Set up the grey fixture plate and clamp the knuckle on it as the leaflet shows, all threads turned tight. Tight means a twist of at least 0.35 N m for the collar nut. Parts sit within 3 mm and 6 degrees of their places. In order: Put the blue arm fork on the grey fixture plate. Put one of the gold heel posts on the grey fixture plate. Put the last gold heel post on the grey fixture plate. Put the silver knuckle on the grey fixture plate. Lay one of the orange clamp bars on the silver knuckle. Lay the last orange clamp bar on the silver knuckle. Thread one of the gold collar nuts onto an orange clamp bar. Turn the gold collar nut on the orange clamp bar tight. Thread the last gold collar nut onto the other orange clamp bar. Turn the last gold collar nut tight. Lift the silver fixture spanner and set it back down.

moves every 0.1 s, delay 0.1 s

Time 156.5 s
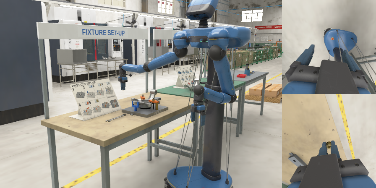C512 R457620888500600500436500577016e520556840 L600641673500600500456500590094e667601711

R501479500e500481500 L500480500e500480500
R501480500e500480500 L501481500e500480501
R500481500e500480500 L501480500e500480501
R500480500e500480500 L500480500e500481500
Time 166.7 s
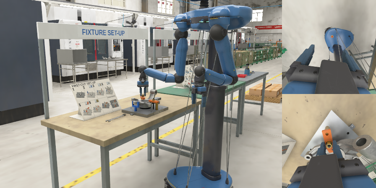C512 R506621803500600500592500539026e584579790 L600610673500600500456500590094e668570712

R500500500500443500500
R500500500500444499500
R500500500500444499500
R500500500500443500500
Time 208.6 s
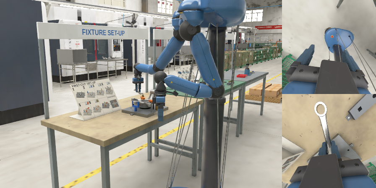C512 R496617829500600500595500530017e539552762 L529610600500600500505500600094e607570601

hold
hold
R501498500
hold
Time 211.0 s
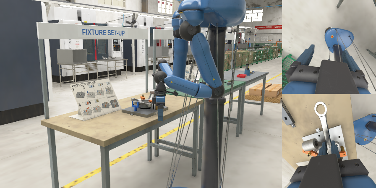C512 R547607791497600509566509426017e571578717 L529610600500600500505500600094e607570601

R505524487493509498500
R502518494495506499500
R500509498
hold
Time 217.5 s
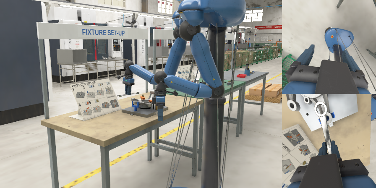C512 R472608741497600501566503425017e544574717 L529610600500600500505500600094e607570601

R467532472499493499500
R471536474499493500500
R476539476499494501500
R481544479500495501500
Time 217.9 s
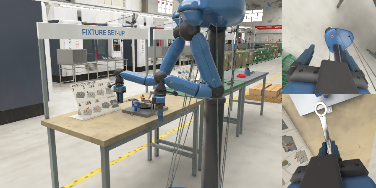C512 R458623729501600500574499432017e535570714 L529610600500600500505500600094e607570601

R485546484500495501500
R491540490500496501500
R496531496
R499523499500499500500
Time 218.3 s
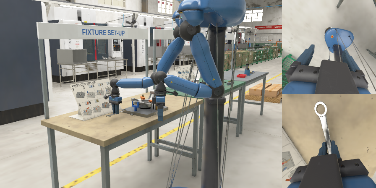C512 R453642723500600500578500437017e530568713 L529610600500600500505500600094e607570601

R501516500
R501508500
hold
hold
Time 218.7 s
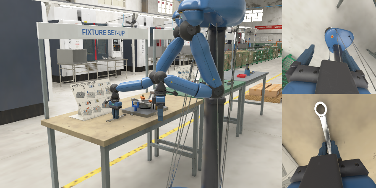C512 R452648723500600500578500438017e529567713 L529610600500600500505500600094e607570601

R501500500500500500532
hold
hold
hold
R500499500
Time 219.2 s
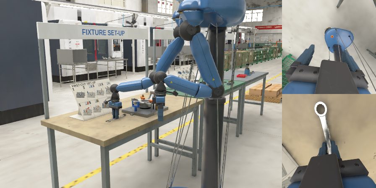C512 R453648723500600500578500438031e529567713 L529610600500600500505500600094e607570601

hold
hold
hold
R500498500
R500487500
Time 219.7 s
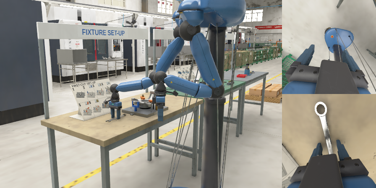C512 R453648723500600500578500438049e529567713 L529610600500600500505500600094e607570601

R502475500500498500500
R511466499500488500500
R522463498500477500500
R532467496500468500500
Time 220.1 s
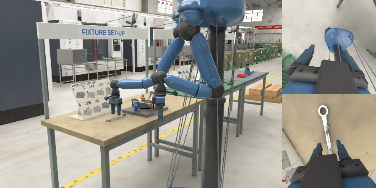C512 R454638723500600500583500444049e533569713 L529611600500600500505500600094e607570601

R538473495500463499500
R540479495500462499500
R540482495500462499500
R542485495500461499500
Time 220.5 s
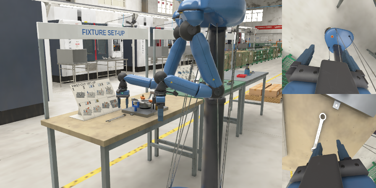C512 R472624720499600500600501501049e553576710 L529610600500600500505500600094e607570601

R543486495500461499500
R543487495500464499500
R542487495499469499500
R535490496499478499500
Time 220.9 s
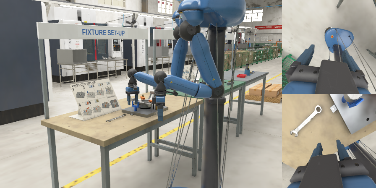C512 R488618718500600500587500549049e566579709 L529610600500600500505500600094e607570601

R524494497500487500500
R512497499500494500500
R503499500500498499500
hold
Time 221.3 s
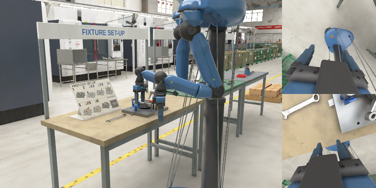C512 R500615717499600500573501568049e576579708 L529610600500600500505500600094e607570601

hold
hold
R501500500
hold
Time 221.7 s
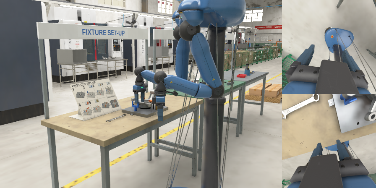C512 R499615717500600500573500568049e575579708 L529610600500600500505500600094e607570601

R501501500
hold
hold
hold
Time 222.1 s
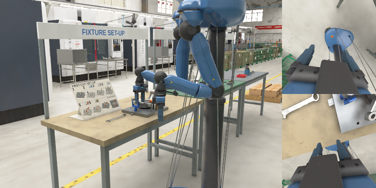C512 R500615717500600500573500568049e576579708 L529610600500600500505500600094e607570601

hold
hold
hold
hold
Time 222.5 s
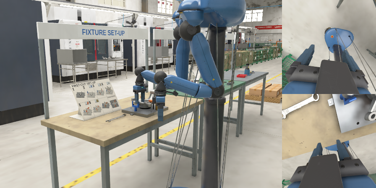C512 R500615717500600500573500568049e576579708 L529610600500600500505500600094e607570601

hold
hold
hold
hold
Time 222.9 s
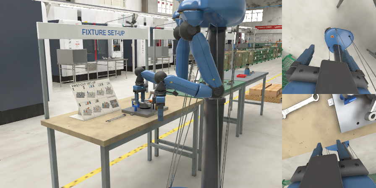C512 R500615717500600500573500568049e576579708 L529610600500600500505500600094e607570601

done
